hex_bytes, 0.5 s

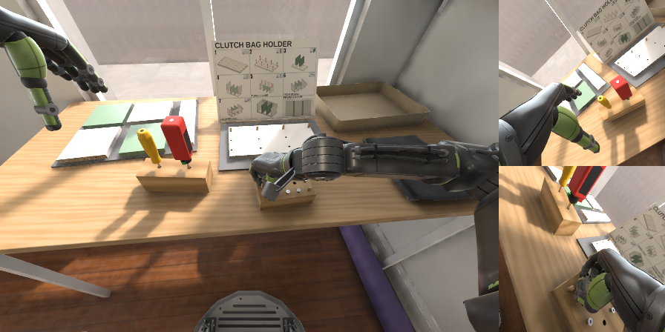R 37 411 304, -5 100 6, -65 -7 76, 0, tips 18 35 105, 20 54 107, 7 43 72, -10 41 63, -21 40 57. L -279 150 282, 0 100 0, 0 0 -100, 96, tips 15 12 123, 21 -106 124, 4 -106 125, -13 -107 122, -28 -104 102. Base. Head 0 47. Camera 456, 0 73 68, 100 0 0

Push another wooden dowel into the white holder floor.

7528425BE8007FD80DFF880480D8018037E87FF8018027B67FB8067C680080C7D0800800800800800800000800800800800800800800800800800800800800800800800800800800800
